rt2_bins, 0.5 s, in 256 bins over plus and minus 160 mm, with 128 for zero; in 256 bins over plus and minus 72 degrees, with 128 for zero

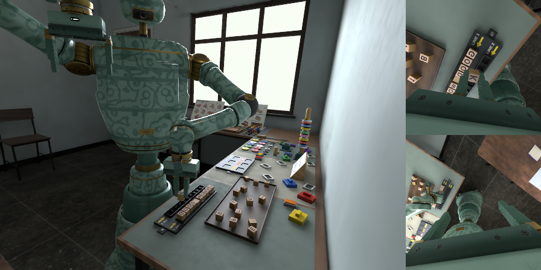R 385 -147 469, 0 0 -100, 0 -100 0, 110. L 382 109 83, -1 1 -100, -49 -87 0, 21. Base. Camera 965 6 437, -93 27 -24, 27 96 4

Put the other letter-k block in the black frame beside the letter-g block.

0 128 128 128 128 128 128 0 131 100 113 128 128 103 230 128 128 128
